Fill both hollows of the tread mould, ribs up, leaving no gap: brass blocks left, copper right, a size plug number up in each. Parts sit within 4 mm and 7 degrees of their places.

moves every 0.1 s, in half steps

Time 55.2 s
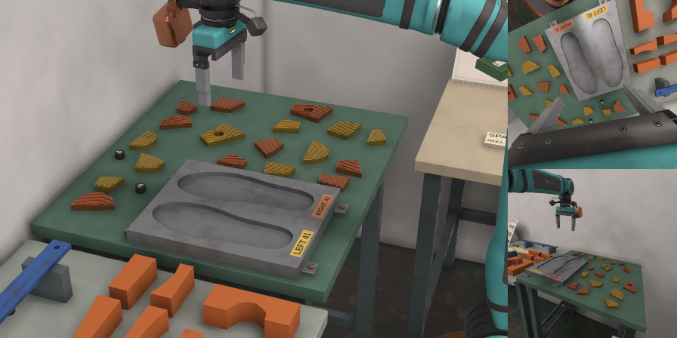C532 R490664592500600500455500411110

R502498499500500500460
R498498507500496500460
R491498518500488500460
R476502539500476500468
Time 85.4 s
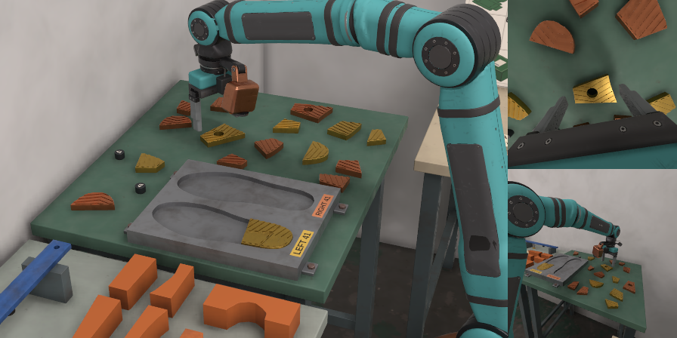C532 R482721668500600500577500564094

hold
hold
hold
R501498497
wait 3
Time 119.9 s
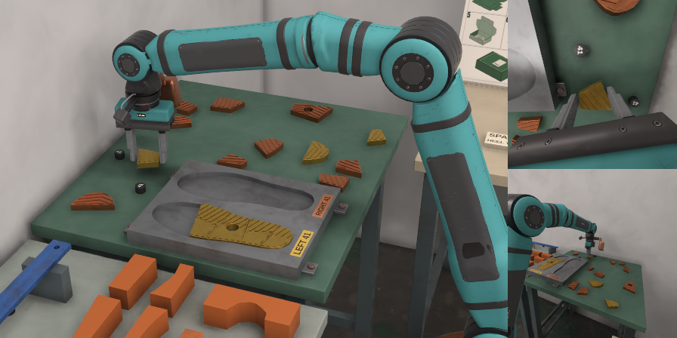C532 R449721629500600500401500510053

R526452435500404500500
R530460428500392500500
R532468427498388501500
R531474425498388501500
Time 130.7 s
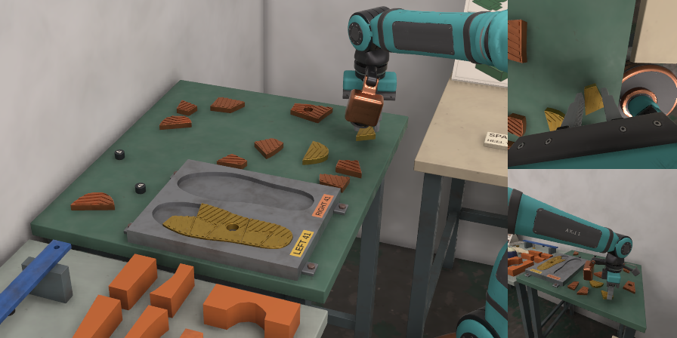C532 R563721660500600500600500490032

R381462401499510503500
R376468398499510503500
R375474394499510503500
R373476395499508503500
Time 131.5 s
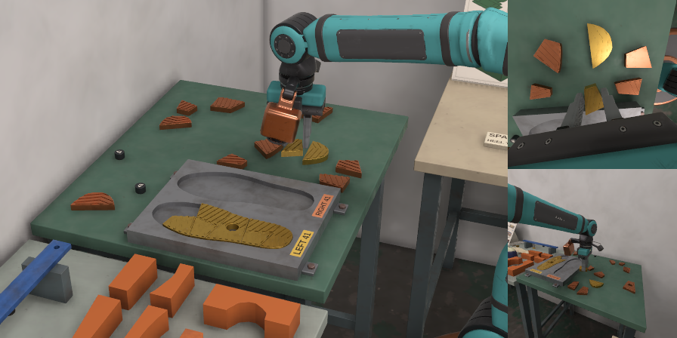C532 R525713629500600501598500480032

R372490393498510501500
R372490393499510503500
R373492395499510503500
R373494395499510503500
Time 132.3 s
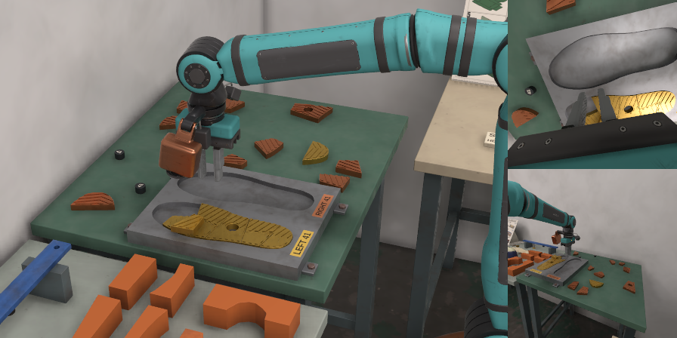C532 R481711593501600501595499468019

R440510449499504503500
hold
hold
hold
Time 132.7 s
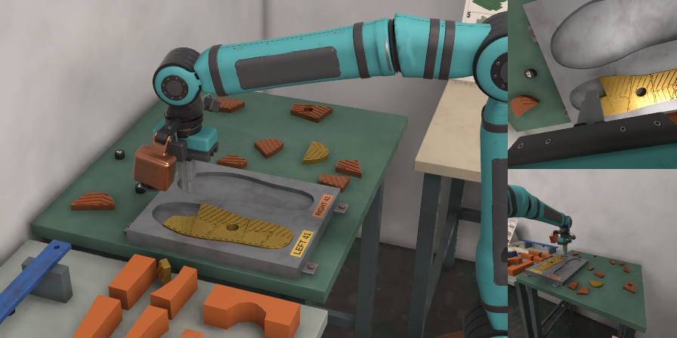C532 R473713587500600500594500466000

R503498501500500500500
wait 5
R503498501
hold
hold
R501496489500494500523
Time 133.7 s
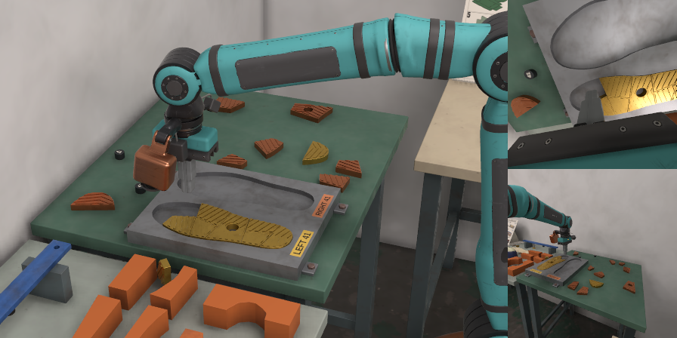C532 R473713587500600500594500466000

R498498473500484500500
R494498447500472500500
R489500426500460500500
R484502402500446500500
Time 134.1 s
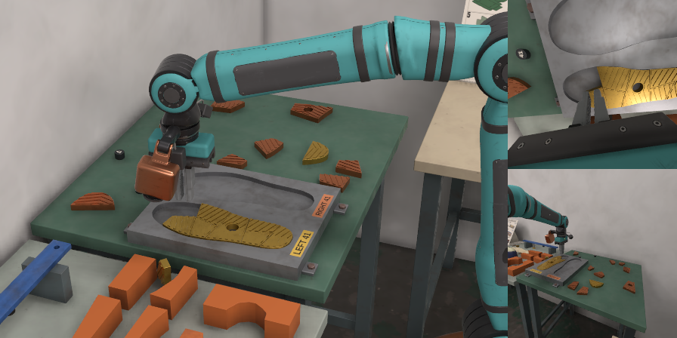C532 R472713578500600501598500482019

R481506384500436500500
R480508374498432501500
R479512372498430501500
R481514384498438501500
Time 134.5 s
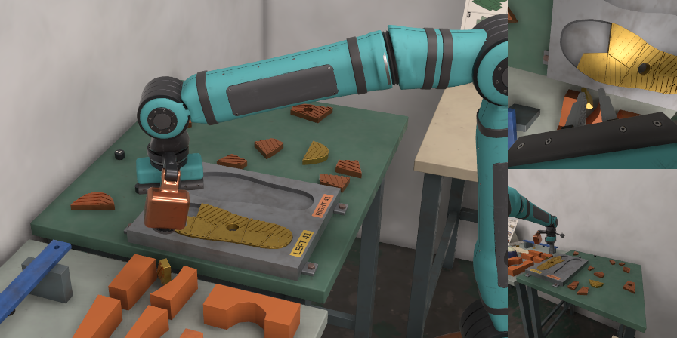C532 R469715561500600501599500515023

R484518400498446501500
R490522428498460501500
R493524452498474501500
R499522475500486500500
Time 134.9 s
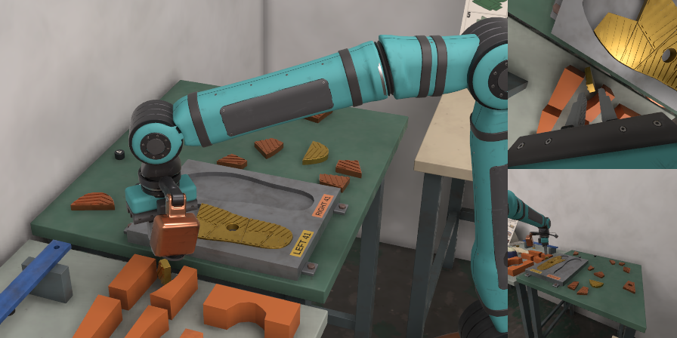C532 R466719546500600501591500542023

R499518490
R501512497
hold
hold
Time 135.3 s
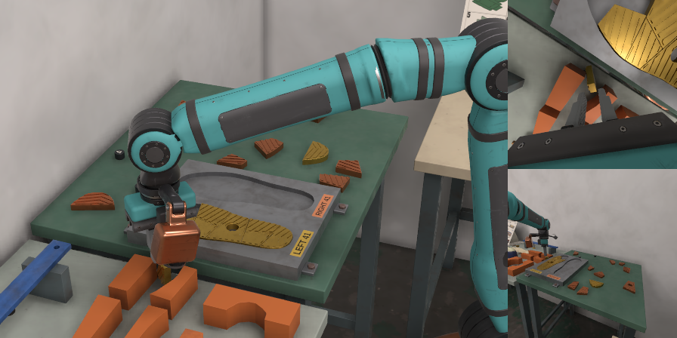C532 R466721546500600501590500543023

hold
hold
R504510501498498501500
R505522503
R505534503
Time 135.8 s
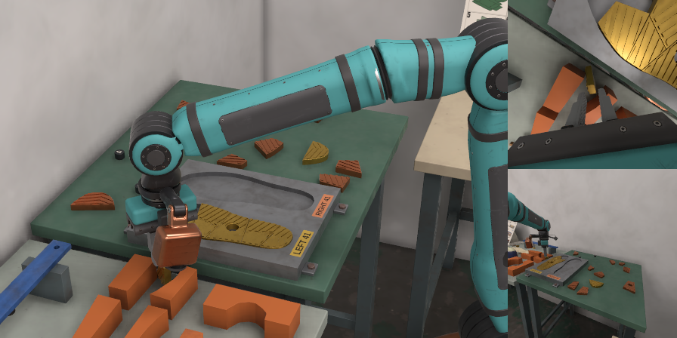C532 R466724546500600500590500544023

R503538501500498500500
R503538501
R503532501
R503518501
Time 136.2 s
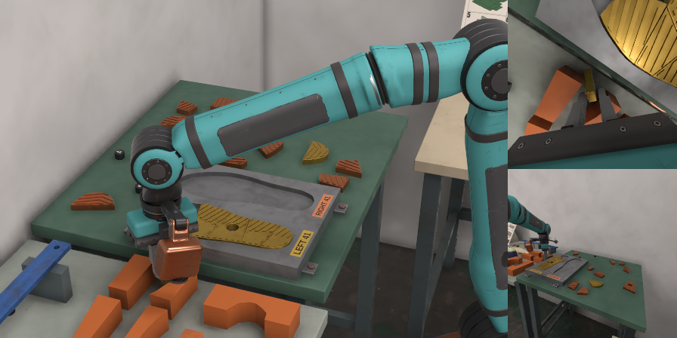C532 R466730546500600500590500544023

R503506501500500500477
hold
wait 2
R502496499
R502484499
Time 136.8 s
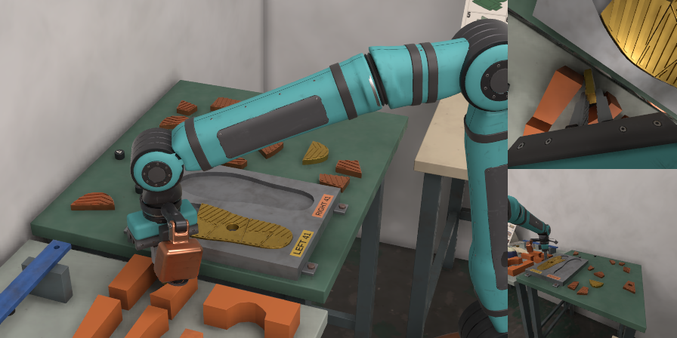C532 R466731546500600500590500544014

R502468499
R503444501
R502422506
R500408527
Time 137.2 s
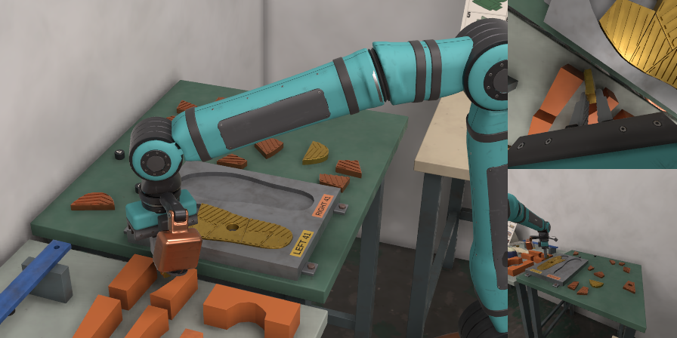C532 R466724546500600500590500544014

R498406555
R492420597499502504500
R490438631496502508500
R489456654493504517500
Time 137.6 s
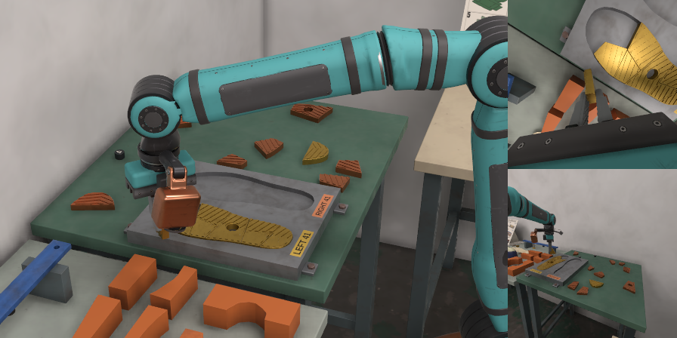C532 R465711558499600499590502544014

R490468662489502524500
R490478664487504531500
R488486665487502538500
R488494665485504540500
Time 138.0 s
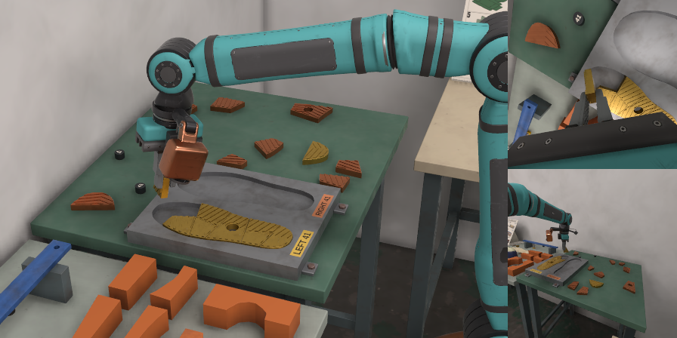C532 R463707585484598491589518542014

R488500665484504543500
R490506662483504545500
R490512662483504545500
R488520663483504545500
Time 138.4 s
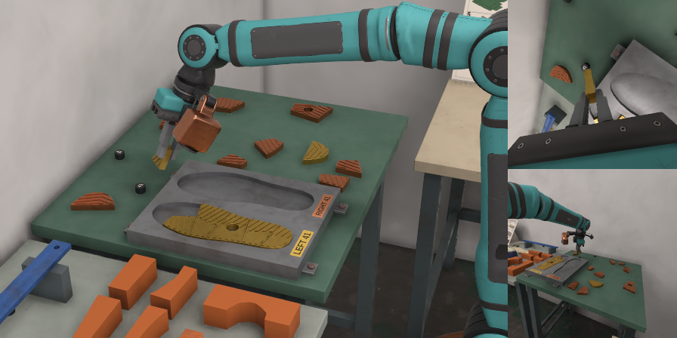C532 R460707608464592483583540538014

R489528659483504541500
R490538641487504533500
R491542620491502524500
R495544585496502514500
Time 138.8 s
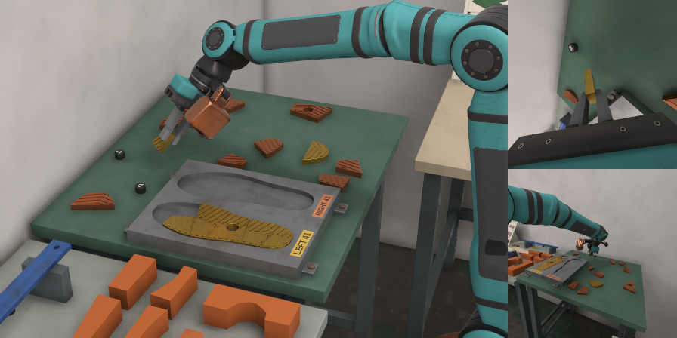C532 R458713635444579475572562531014

R497542558
R499534530
R500524513
R501514504
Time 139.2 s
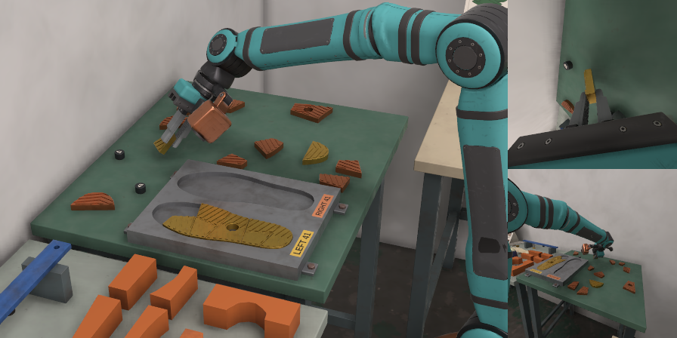C532 R457720643441577474571564531014

hold
hold
R502496499501500502500
hold
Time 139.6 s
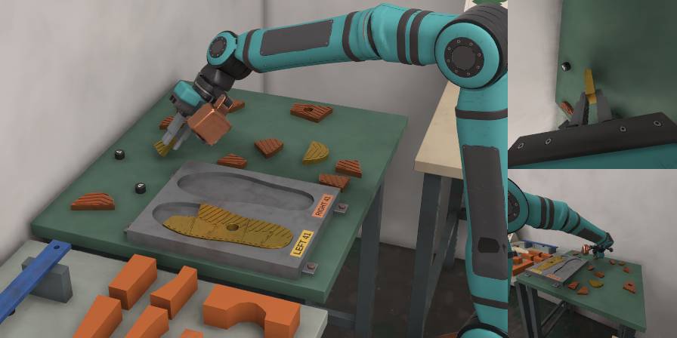C532 R458721643441577475571564531014

hold
hold
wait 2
R499496496
hold
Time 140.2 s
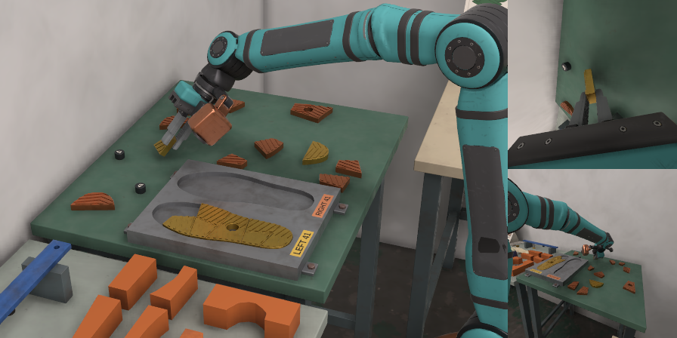C532 R457721643441577475570564531014

hold
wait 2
R502504499
R502508499
R502510499
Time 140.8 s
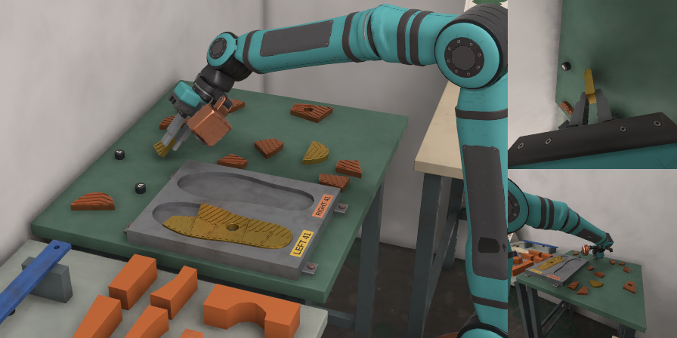C532 R457722643441577475570564531014

R501508497
hold
R501500497500500500511
hold
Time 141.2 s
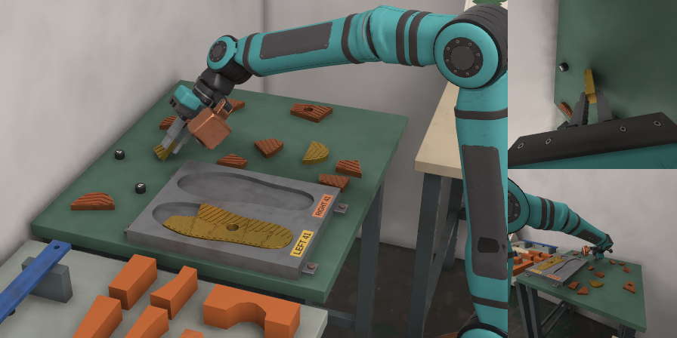C532 R457723643441577475570564531025

hold
hold
R502498499
R506498500
R511500503
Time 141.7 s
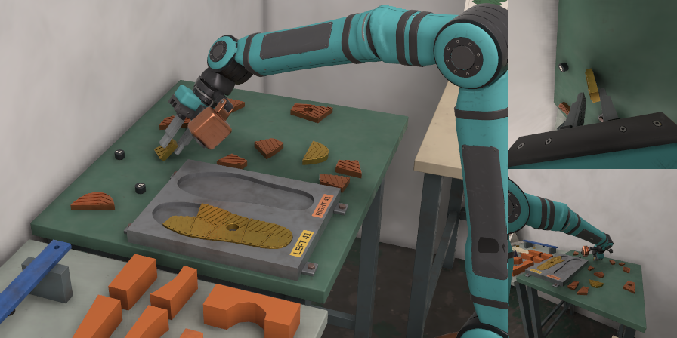C532 R458723643441577475570564531025

R519500507
R523502507
R526500509499502498500
R528498510
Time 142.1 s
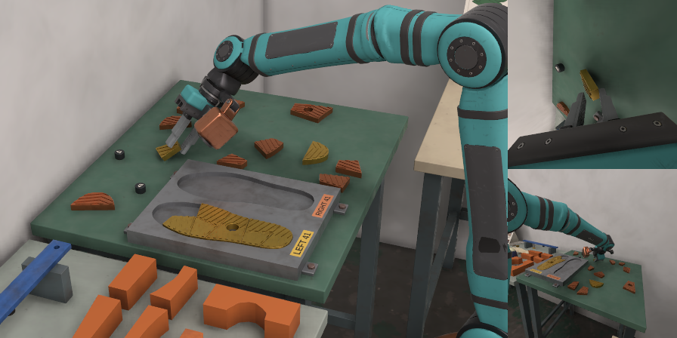C532 R461724644441577475571564530025

R528494510
R526490509
R519478507
R509468503501504502500
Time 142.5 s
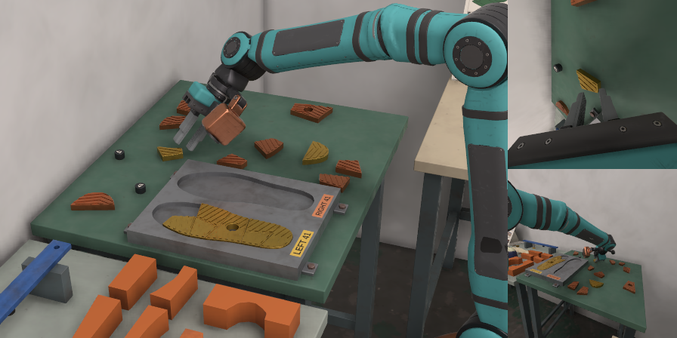C532 R465722646441577475571564530025

R503462501501524502500
R497464499502548499519
R496470499503566495500
R496476499501574491500
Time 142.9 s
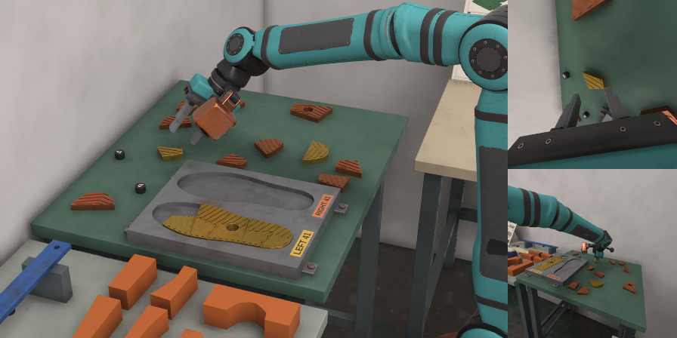C532 R464717646438578491577563511044

R494484500500576487500
R494488500498574482500
R494490500497572478500
R496490499495572476500
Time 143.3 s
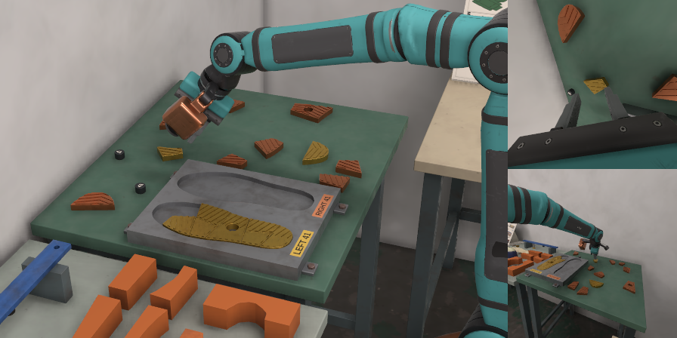C532 R463715646448584514581554477044

R496492499489578472500
R494492500484584469500
R492496500477590467500
R492498502471594467500
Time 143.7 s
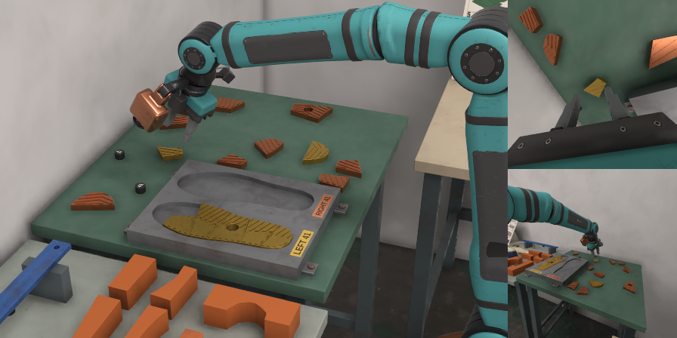C532 R462715646473593524568536436044

R494500500463596470500
R494504502458596473500
R496508499458586480500
R496514499462574487500
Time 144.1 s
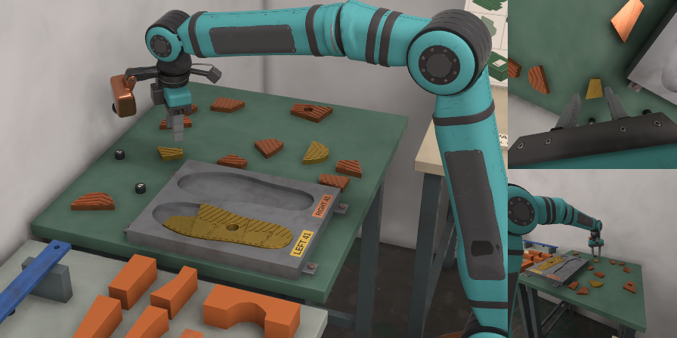C532 R461716647497599510529510405044

R497522499472550492500
R500530500484530497500
R502532499
R502526499
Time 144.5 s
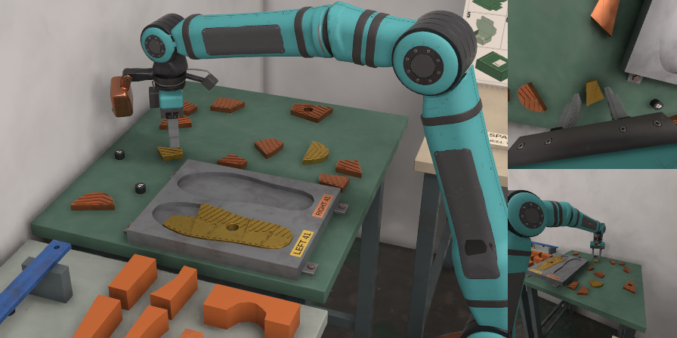C532 R460721647500600500511500401044

R502514499
hold
R502500499
hold
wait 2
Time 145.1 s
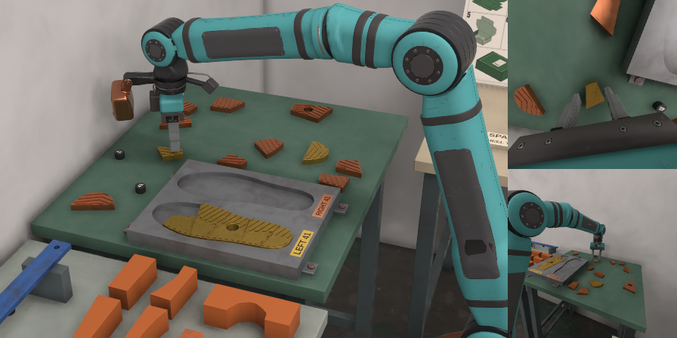C532 R461722647500600500511500401044

R499510498500502500500
R499522498500504500500
R499528498
R502524499
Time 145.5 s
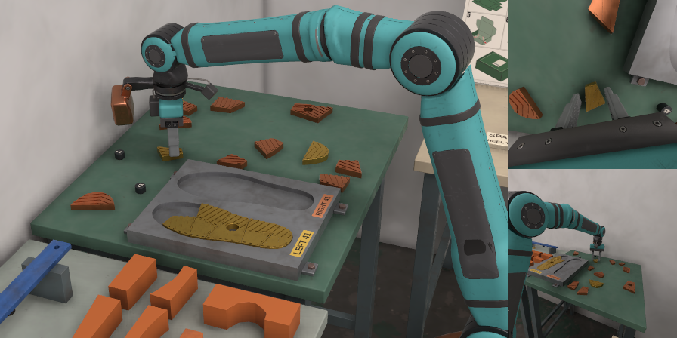C532 R460726647500600500510500400044

R502514499500502500500
R502504499500502500460
R500500500500500500460
R502498499500500500460
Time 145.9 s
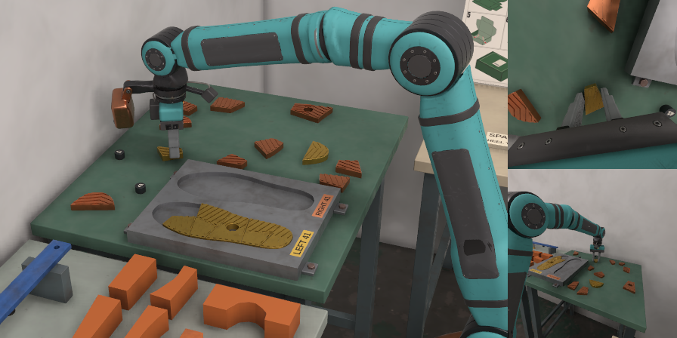C532 R460727647500600500509500400032

hold
R501496497
R503482495500498500500
R504468486500494500500
R508450466501482502500
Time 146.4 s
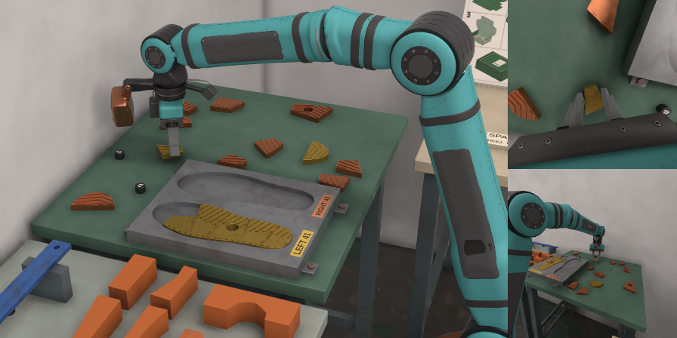C532 R460726646501600500510500401032

R513442440500468500500
R518440411500452500500
R521446387500440500500
R525454373498432501500
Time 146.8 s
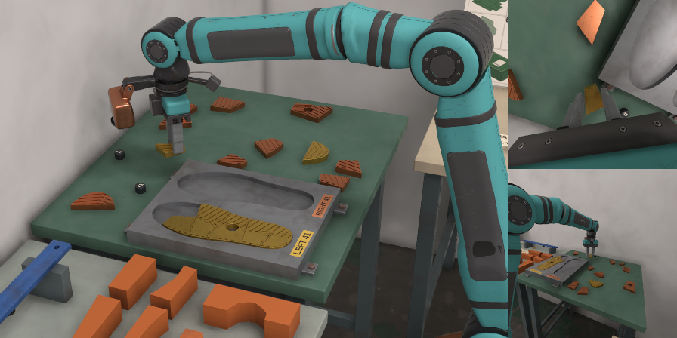C532 R463717634500600501533501406032

R527462366498430501500
R529472363498428501500
R528478361498426501500
R530486361499426498500
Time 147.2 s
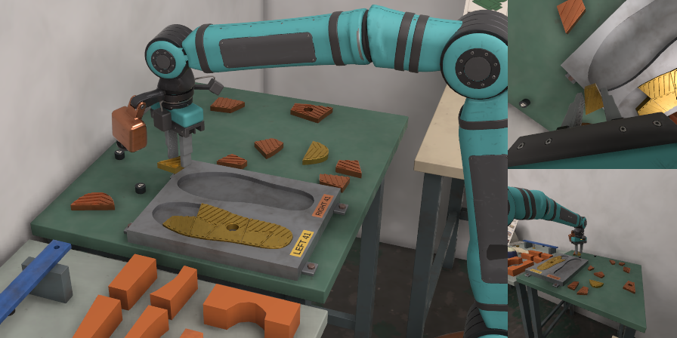C532 R467712612500600501568501426032

R529492363499428498500
R527500377497434499500
R522510395498444501500
R514522431498462501500
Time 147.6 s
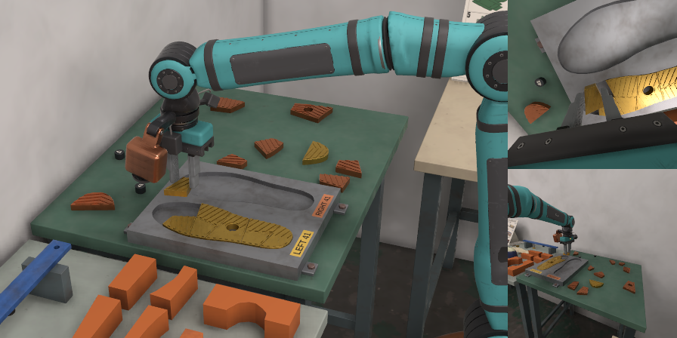C532 R471712591500600501590500457032

R509532462
R503532484498492501500
R503524495
R502512499
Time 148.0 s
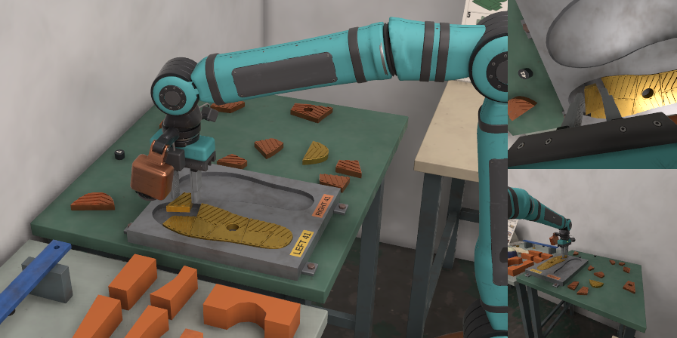C532 R472718586500600500594500466032

R503502501500500500500
R503498501
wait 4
R503498501
hold
hold
hold
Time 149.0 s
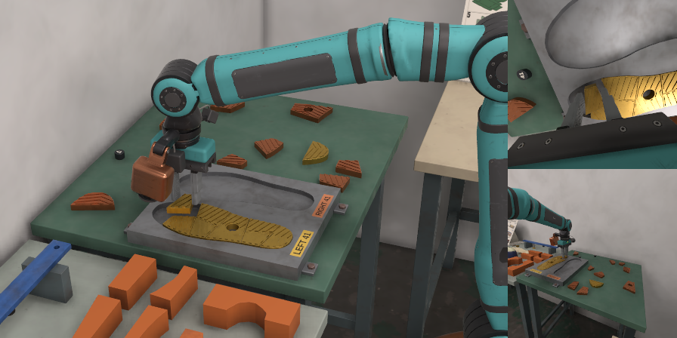C532 R472718586500600500594500466032

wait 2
R503496501
R504498501
R505500503
R504504501
R503508501
R502510499
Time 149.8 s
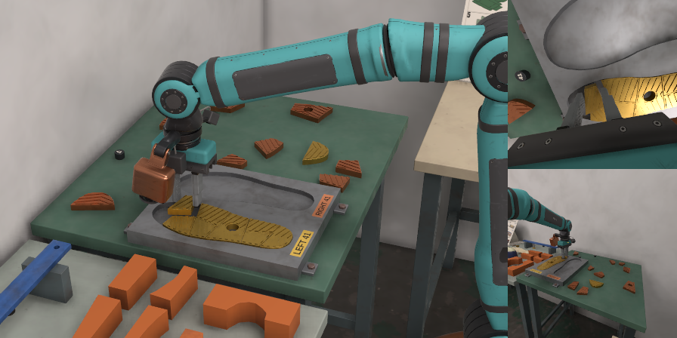C532 R472720586500600500594500466032

R503510501
R506506500
R510502499
R512498498
